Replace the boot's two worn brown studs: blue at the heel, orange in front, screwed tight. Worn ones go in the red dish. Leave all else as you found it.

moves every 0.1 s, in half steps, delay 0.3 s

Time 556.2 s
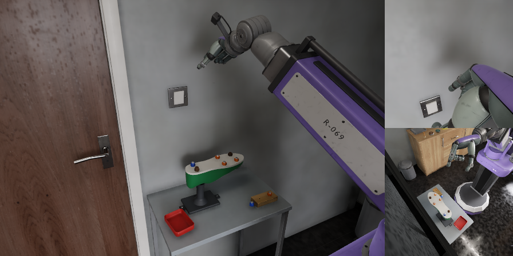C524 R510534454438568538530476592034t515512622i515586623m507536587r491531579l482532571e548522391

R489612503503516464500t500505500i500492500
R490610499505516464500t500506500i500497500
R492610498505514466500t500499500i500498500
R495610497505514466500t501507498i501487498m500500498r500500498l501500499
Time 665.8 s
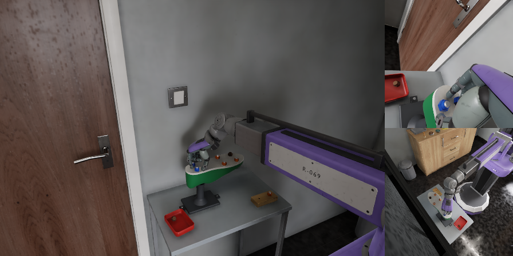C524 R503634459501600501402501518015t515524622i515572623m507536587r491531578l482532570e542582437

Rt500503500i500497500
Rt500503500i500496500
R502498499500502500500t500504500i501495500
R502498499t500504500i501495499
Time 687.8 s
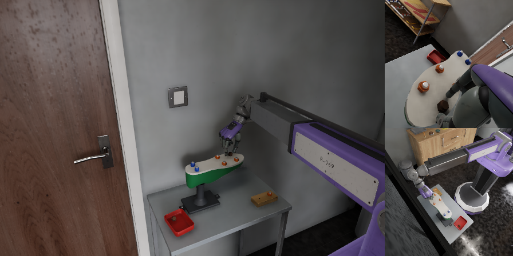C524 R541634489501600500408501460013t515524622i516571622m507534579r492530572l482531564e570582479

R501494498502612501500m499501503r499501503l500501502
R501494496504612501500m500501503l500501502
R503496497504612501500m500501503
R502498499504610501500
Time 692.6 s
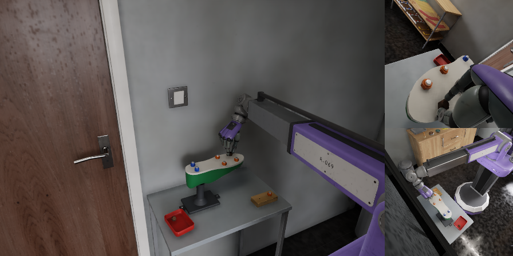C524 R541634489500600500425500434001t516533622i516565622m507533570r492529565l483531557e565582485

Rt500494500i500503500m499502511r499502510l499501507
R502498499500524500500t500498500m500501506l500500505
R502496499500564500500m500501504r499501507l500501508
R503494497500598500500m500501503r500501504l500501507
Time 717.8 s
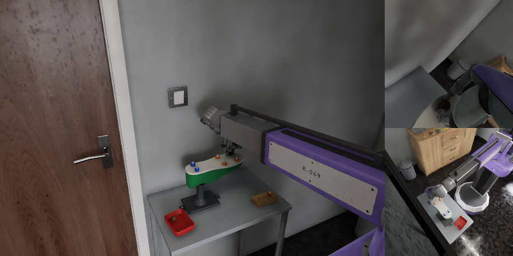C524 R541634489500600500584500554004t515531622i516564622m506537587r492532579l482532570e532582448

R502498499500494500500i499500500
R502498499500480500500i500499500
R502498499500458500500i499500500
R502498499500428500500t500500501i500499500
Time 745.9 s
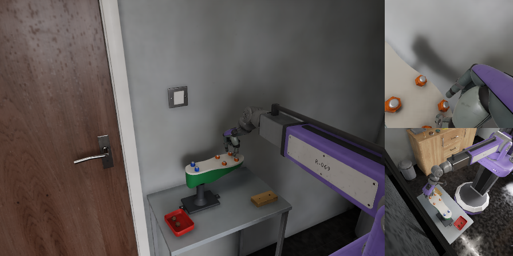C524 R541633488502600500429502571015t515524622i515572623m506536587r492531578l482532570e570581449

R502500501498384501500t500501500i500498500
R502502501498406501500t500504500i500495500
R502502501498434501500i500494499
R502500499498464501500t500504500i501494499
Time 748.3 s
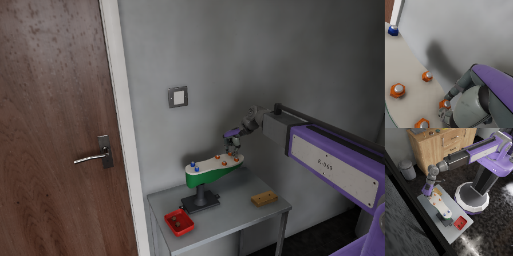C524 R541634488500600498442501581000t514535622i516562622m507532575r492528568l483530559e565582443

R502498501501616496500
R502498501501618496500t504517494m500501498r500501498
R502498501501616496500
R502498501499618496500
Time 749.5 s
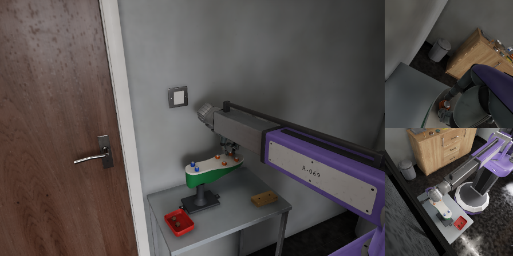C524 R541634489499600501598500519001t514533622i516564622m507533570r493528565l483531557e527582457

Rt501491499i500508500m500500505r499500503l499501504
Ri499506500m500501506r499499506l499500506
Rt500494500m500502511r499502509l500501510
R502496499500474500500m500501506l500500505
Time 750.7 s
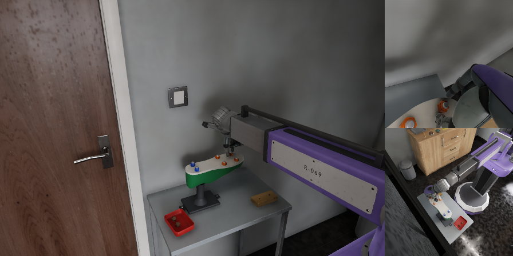C524 R541633489501600498539501592014t515524622i515572623m507535583r492532578l482532570e544581440

R504496499501386502500m500501502
R504496501501386504500
R504498501501386504500
R502500501501386504500
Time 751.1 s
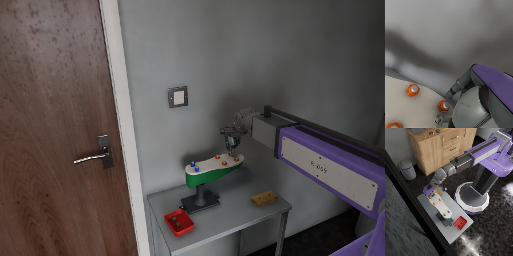C524 R541633488502600499461502592015t515524622i515572623m506536587r492532578l482532570e562581441

R502500501499384504500
R502500501499384504500
R502502501498386501500t500499500i500502500
R501502498498402501500t500503500i500499500
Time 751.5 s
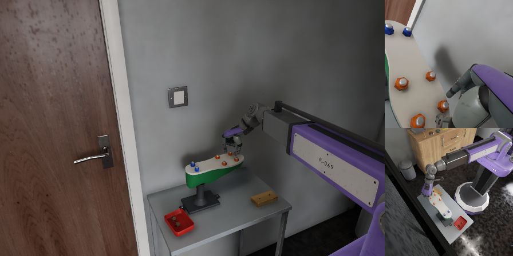C524 R541633488501600501407501537015t515524622i515572623m506536587r492532578l482532570e573581457

R500502500498430501500t500504500i500498500
R502500499498460501500
R502500499t500504500i500497500
hold
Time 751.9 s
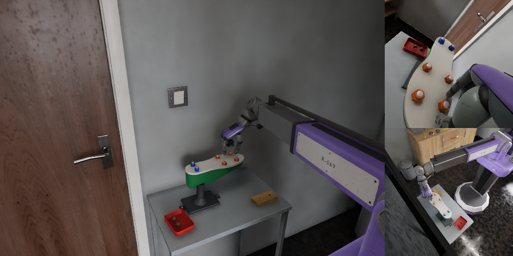C524 R541634489500600501404501472013t515526622i515571623m506536587r492532578l482532570e571582475

Rt500503500i500497500
Rt499503500i500497500
Rt499503500i500497500
Rt500503500i501496499
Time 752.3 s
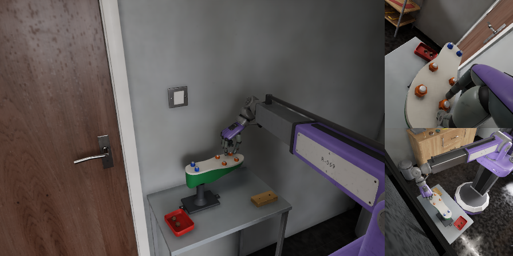C524 R541634489500600500406500465007t516530622i515568623m506536587r492532578l482532570e571582477

Rt500501500i501496499
R501498498500504500500t500499500i500498500
R501498498500516500500t500503499i499502500
R501498498500536500500t501510497i500496499m500499497r500499497l501500498
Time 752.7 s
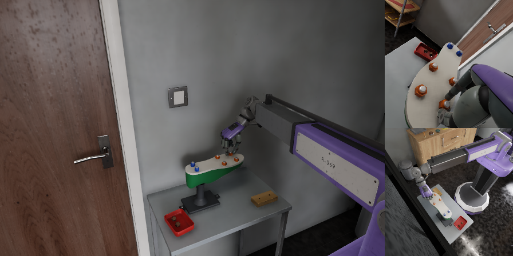C524 R541634489500600500406500465003t515532622i516564622m506536587r492532578l482532570e571582477

R502498499500568500500t502515494i502489497m500498496r500499496l501499496
R501498498500596500500t502516494i502487497m500498496r500499496l502499496
R501496496502610501500m500498496r500499496l502499496
R501496496502614501500m500498496r500499496l502500496
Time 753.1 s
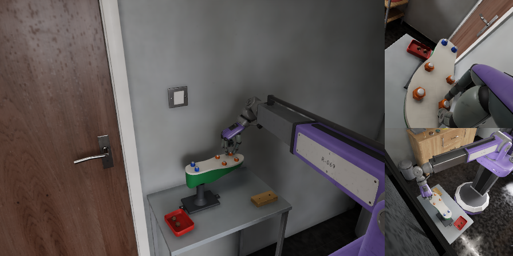C524 R541634489501600499401500489000t514534621i516563622m506536585r492531576l482532568e573582471

R501496498502614501500t503514495m500499496r500499496l501499496
R501496498502614499500m501499496r500499496l501499496
R499496498502614499500m501499496r500499496l500499497
R499496498502614499500m500499496r500499496
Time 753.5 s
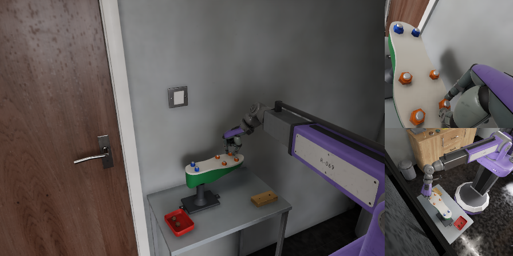C524 R541635489500600498421501562000t514535621i516563622m506533580r492530572l484531563e571582451

R498496499504614499500m500499496r500499496l500501498
R500496500502614499500t504513495m500499496r500499496
R500496500502614499500
R500496500501614496500m500500497r500500497l500501499
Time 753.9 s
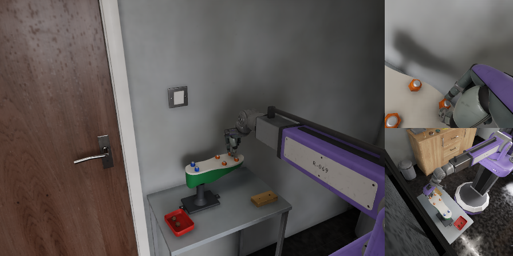C524 R541635488499600498488502599000t514535621i516563622m507532575r492528568l483530559e557582439

R499496502501616496500t503516495i502486497
R499496502501616496500
R500496500501616498500
R502496501499608498500t503513496i501490498m500500499
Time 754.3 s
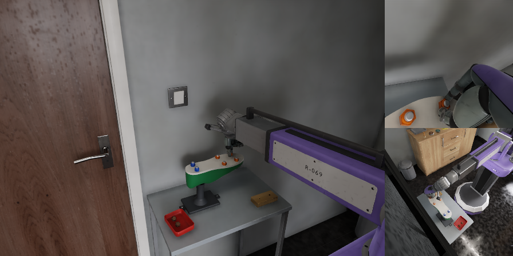C524 R541634488499600499562501579000t514534621i516562622m507532571r492528565l483531557e539582442

R502494501499572498500t501504498i500497499
R502494501499532498500t500500499i500501500m500500501r500500501
Rt501500499m500500501r500500501
Rt501500500i500501500r500500499
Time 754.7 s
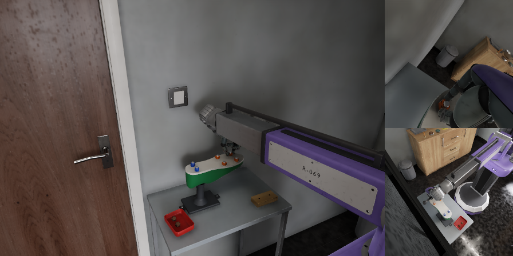C524 R541634489499600500598500521000t513534622i516562622m507532570r492528565l483531557e527582457

Rt501500500i500501500r500500499
Rt501498500i500503500
Rt501493500i499506501m500501503r500500503l500499504
Rt501492500i499507500m500500506l499500504
Rm499502509r499502508l499500509
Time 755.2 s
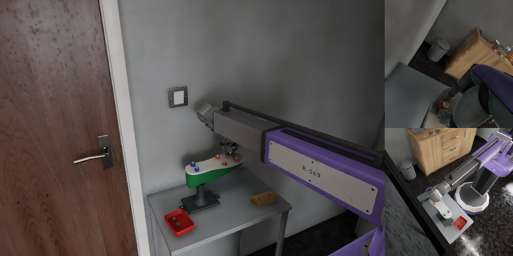C524 R541634489500600500598500518001t513532622i516564623m507532571r492528565l483531557e527582458

R502496499500494500500i500502500m500501506r499502507l500500505
R502496499500458500500r499501505l500500506
R501496498499416502500m500501503r500501503l500500504
R501494496499388502500r500501503l500501504
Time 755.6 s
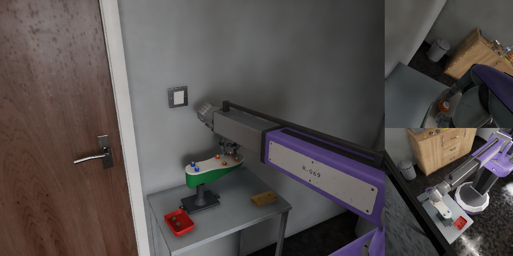C524 R541634489500600500598500518013t515524622i515571623m507533579r492529571l482531563e527582458

R503492497502382501500m499501503
R502494499502382501500m500501503r500501502l500501502
R504496499502382501500m500501503l500501502
R502496499501380502500m500501503
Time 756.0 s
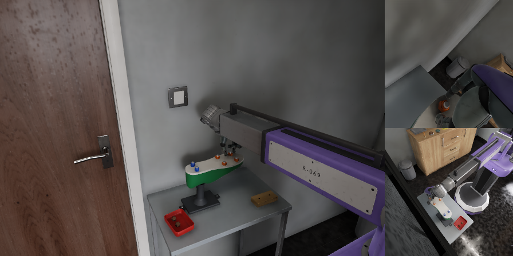C524 R541633489500600499572501569014t515524622i515571623m507534582r492531577l482531568e537581443

R505496497501380502500m500501502
R504496499501380502500
R504496501501380504500
R504498501501380504500
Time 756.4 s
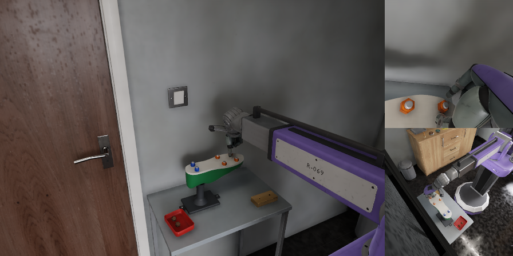C524 R541633488501600498498502600015t515524622i515571623m506535586r492531578l482532570e556581439

R504498501501380504500
R502500501499382504500
R501500502499382504500
R502502501497380503500
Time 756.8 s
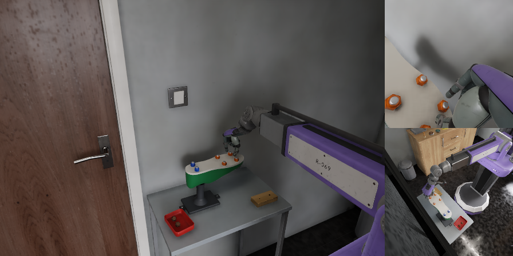C524 R541633488502600500425502566015t515524622i515571623m507536587r492531578l482532570e571581451

R502502501498382501500t501501500i500498500
R500502500498406501500t500505500i500495499
R500502500498438501500i500494499
R502500499498468501500t500504500
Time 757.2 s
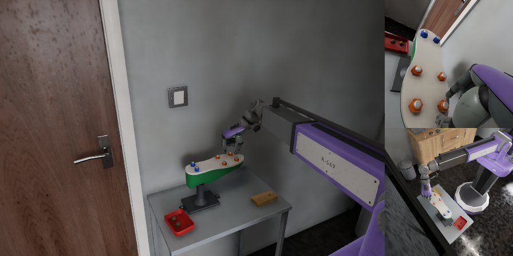C524 R541634488501600501400501491015t515524622i515571623m507536587r492531578l482532570e572582472

R502498499t500504500i500500501
hold
Rt500504500i500500501
Rt500504500i500497499
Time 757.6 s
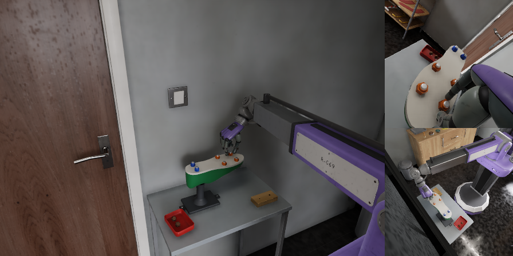C524 R541634489500600501411500454007t515529622i515565622m507536587r492531578l482532570e569582480

Rt500504500i501495499
Rt500499500i500498500
R501498498500508500500t500502499i500503500
R501498498500524500500t501509497i501496499m500499498r500499497l501500499
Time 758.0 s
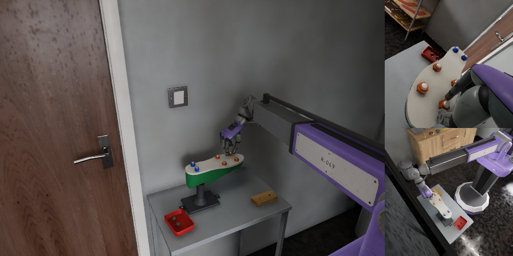C524 R541634489500600500411500454003t515532622i515564622m507536587r492531578l482532570e569582480

R501498498500550500500t502515495i502489498m500498496r500499496l501499496
R501498496500582500500t502516494i502487497m500498496r500499496l502499496
R501498496500606500500t502516494m500498496r500499496l502499496
R501498496502616501500t503518494i502486497m500498496r500499496l502500496
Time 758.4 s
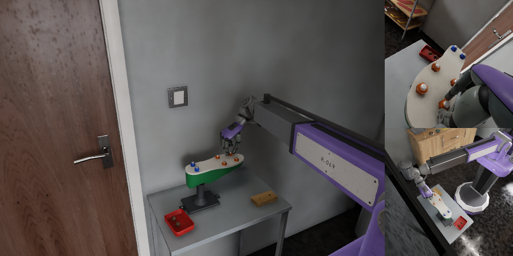C524 R541634489500600500407500464001t515534622i516563622m507535586r492531577l482532569e571582476

R501498498502618501500m500499496r500499496l501499496
R501498498502620501500i501486496m500499496r500499496l501499496
R501498498502618499500t505518493m500499496r500499496l500499496
R499498498502618499500m500499496r500499496
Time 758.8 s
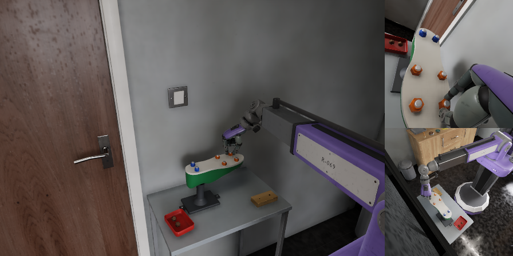C524 R541634489501600499406501534000t513535621i517562622m507533580r492530573l484531563e573582456

R498498499502618499500m500499496r500499496
R498498499504618499500m500500496r500499496l500501499
R500498500502620499500
R500498500503620497500
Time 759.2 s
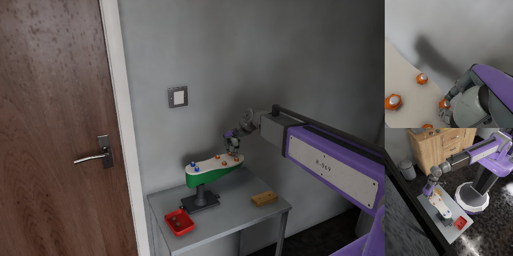C524 R541635488500600498460502592000t514535622i516563622m507532575r492529568l484530559e561582440

R499498502501620496500t505517494m500500497r500501498l500501499
R499498502501620496500
R501498502501620498500
R501498502501620498500r499500498
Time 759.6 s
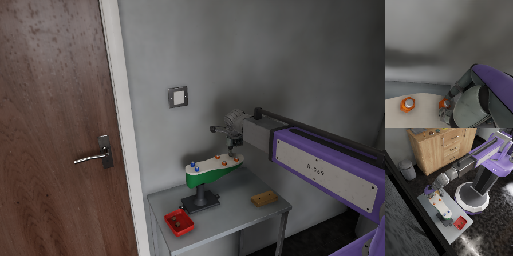C524 R541635488499600499540501592000t514535622i516563622m507532572r492528566l483531558e542582440

R502496501499600498500t502510497i501492499r500500499
R502494501499556498500t500501500i500499500r500500501
R504494501499520498500t500499500i500501500r500500501
Rm500500501
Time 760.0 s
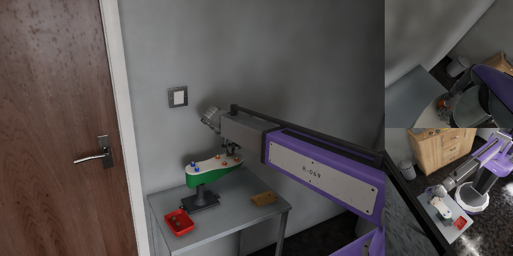C524 R541634488499600500594501533000t514535622i516563622m507532570r492529564l483531556e528582455

Rt501500499i500501500
Rt501500499i500502500
Rt501497499i500505500
Rt501491499i499507500m500502505r500501504l500500502
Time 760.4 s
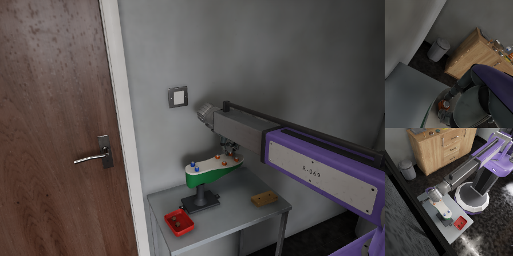C524 R541634489500600500598500518001t513532622i516564623m507532571r492529565l483531556e527582458

Rt501491500m500501506r500501506l500500505
Rt501495500m500503508l499500508
R501496498500476500500m499502509r499502508l500500510
R501496498500434500500i500499500m499502506r499502507l500501509
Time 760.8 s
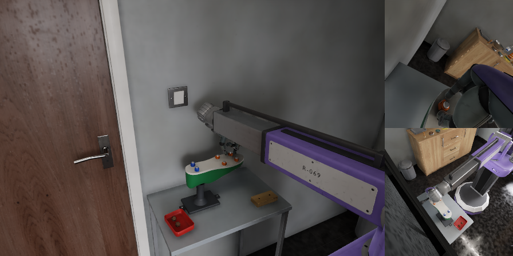C524 R541634489500600500598500518012t515525621i515571623m507533575r492529569l483531559e527582458

R503494497500398500500i500499500r499501503l500500505
R503494497502386501500m500501503r500501502l500501502
R503494497501382502500m500501503l500501502
R502494499501382502500
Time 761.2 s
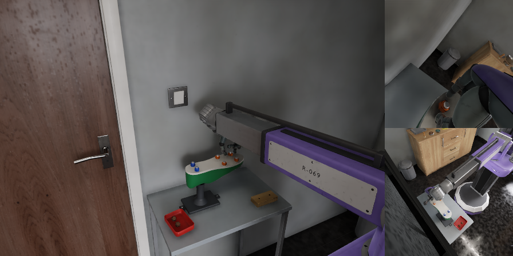C524 R541634489500600499585500553014t515524621i515571623m506535583r491531577l482531569e531582449

R502494499501382502500m500501502
R504494499501384502500
R504496499501382502500m500500501
R504496501501384502500
